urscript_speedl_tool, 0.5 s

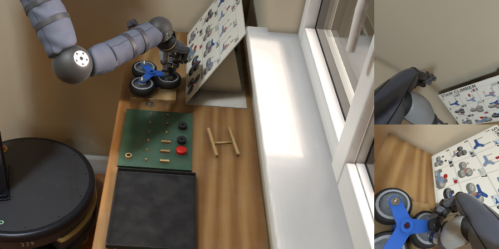R 21 979 1483, -1 100 0, 47 0 88, 18, tips 14 30 124, 23 64 125, 6 63 125, -10 40 60, -21 40 54. L 102 503 1655, 0 100 0, -97 0 -24, 96, tips 15 12 123, 21 -106 124, 4 -106 125, -13 -107 122, -28 -104 102. Camera 1815, 5 63 78, 100 -8 0

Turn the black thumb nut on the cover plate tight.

speedl(in_tool([-0.003, 0.000, 0.000, 0.00, 0.00, 1.85]), a=5) # right
rq_move(245) # right
set_thumb([0.000, 0.000, 0.000]) # right
set_index([0.000, 0.000, 0.000]) # right
set_middle([0.000, 0.000, 0.000]) # right
set_ring([0.000, 0.003, -0.007]) # right
set_little([-0.001, 0.001, -0.005]) # right
speedl(in_tool([0.000, 0.000, 0.000, 0.00, 0.00, 0.00]), a=5) # left
rq_move(0) # left
set_thumb([0.000, 0.000, 0.000]) # left
set_index([0.000, 0.000, 0.000]) # left
set_middle([0.000, 0.000, 0.000]) # left
set_ring([0.000, 0.000, 0.000]) # left
set_little([0.000, 0.000, 0.000]) # left
